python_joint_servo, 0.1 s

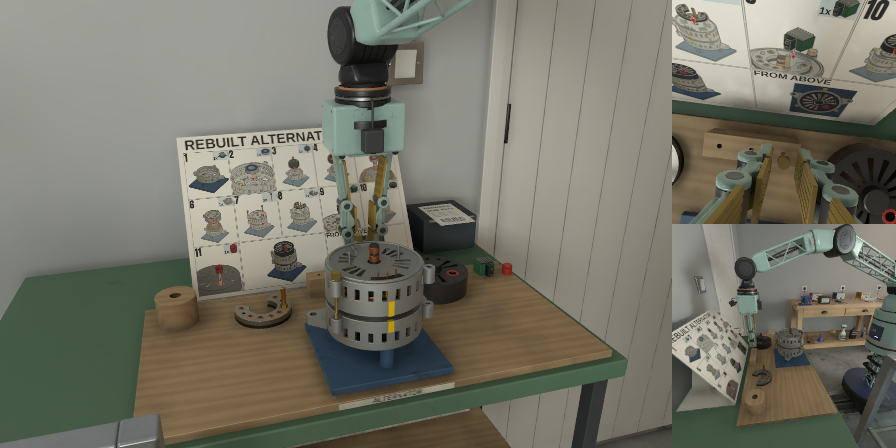R joints -12 67 43 0 69 13, 1080 227 102, 0 0 -100, -1 -100 0, 26. Torso joints 147. Camera 245 492 470, 90 -23 -36, -26 -97 -2
arm.servo_j([-0.213, 1.175, 0.758, 0.000, 1.205, 0.221])
arm.gripper.move(0.026)
torso.move(0.147)

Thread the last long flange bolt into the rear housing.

arm.gripper.move(0.000)
